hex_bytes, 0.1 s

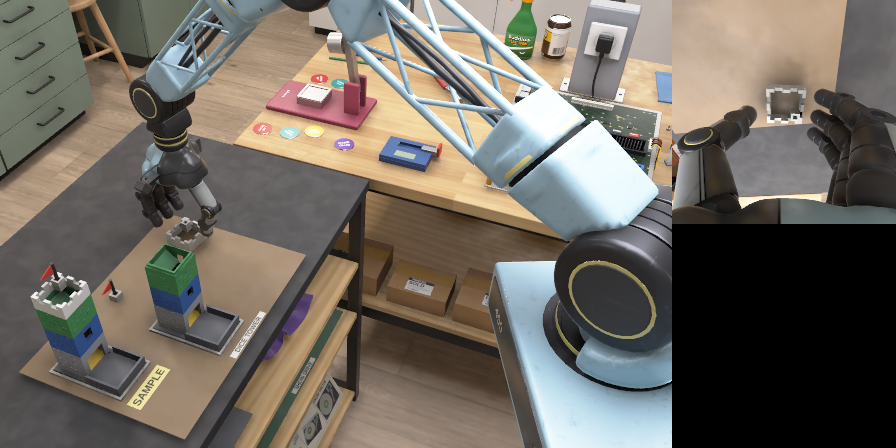R -292 900 1041, 0 100 0, -85 0 52, 74, tips 0 -49 176, 30 47 178, 0 48 178, -30 47 178. Camera 965, 0 66 75, 100 0 0

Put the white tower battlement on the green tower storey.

80C808836800800800834800800800800800800800800800800800800
